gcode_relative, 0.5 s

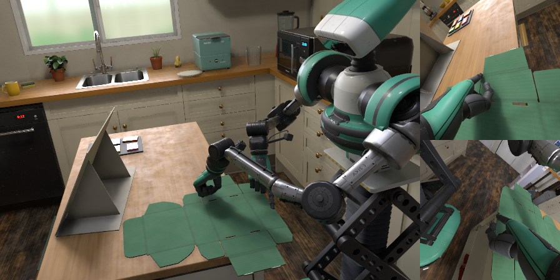R 300 -99 854, -3 -19 -98, 22 96 -19, 0, tips 38 83 86, 27 141 100, 5 40 64, -10 38 59, -24 37 55. L 477 -88 865, -11 17 -98, -54 82 21, 0, tips 38 -83 86, 26 -143 98, 5 -41 64, -10 -38 58, -26 -36 55. Base. Camera 654 919 1516, -16 -91 -39, -98 20 -8

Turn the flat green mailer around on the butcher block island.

T1 G91 G1 X0.1 Y-2.6 Z0.7 A0.0 B0.0 C0.0 S0.5
T2 G91 G1 X-1.3 Y-3.9 Z0.1
